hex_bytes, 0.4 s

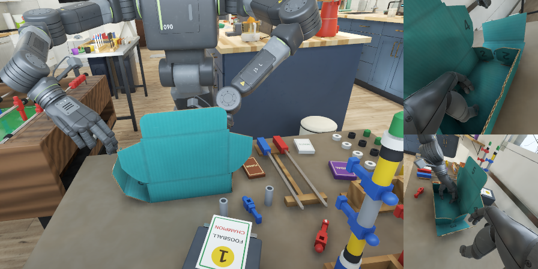R -266 298 514, 15 97 18, 83 -3 -56, 61, tips 15 9 124, 23 85 125, 6 84 125, -10 40 66, -22 39 59. L -28 433 545, -14 99 6, 45 1 89, 35, tips 15 -23 124, 23 -74 125, 6 -73 124, -10 -40 65, -21 -39 59. Base. Camera 450, -3 48 87, 100 5 0

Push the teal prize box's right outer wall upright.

7AC7898AC71B95CB5272180485C8028007AA8007FF7CB7FA8047F4805800800800800800800800800800975800800800800800800800800800800800800800800800800800800
